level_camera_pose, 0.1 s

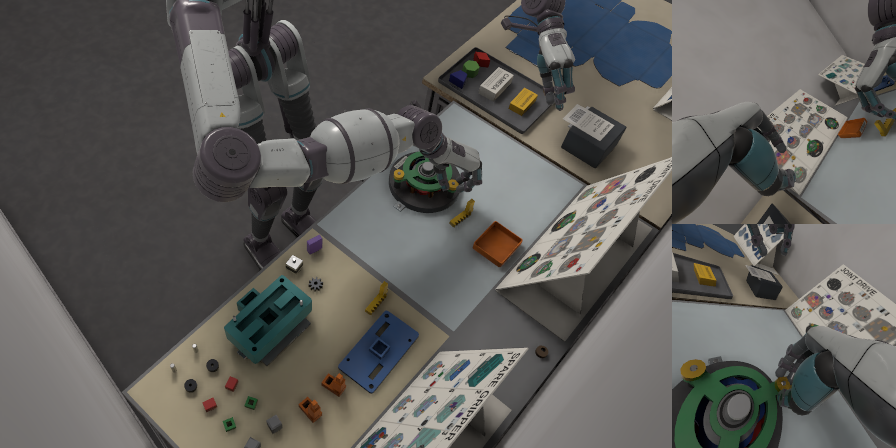R 329 1321 1012, 1 100 1, 100 -1 -4, 16, tips 15 40 152, 34 76 154, 8 76 153. L 580 1201 1184, 17 83 -53, -11 55 83, 18, tips 22 -31 153, 23 -85 155, 9 -54 92. Base. Camera 2249, 2 83 56, 100 -3 0
R582830503501600501600499496016t500500500i500500500m500500500 L645800546517583447489555583018t500500500i500500500m500500500 B500500500

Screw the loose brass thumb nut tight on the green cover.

R583830503502600500596498473000t513517495i498493498m500495498 L645800546517583447489555583019i500499500
